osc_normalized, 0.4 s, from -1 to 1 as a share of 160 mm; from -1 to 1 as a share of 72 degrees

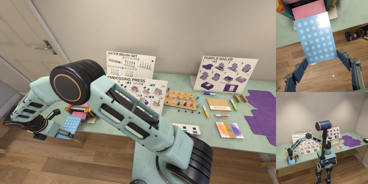R 104 596 114, 0 0 -100, -1 -100 0, 99. Base. Head 6 53. Camera -6 142 755, 60 6 -80, 11 -99 0

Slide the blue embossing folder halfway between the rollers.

[0.231, -0.004, -0.034, 0.000, 0.000, 0.000, -0.32, 0.000, 0.000, 0.000, 0.000, 0.000]
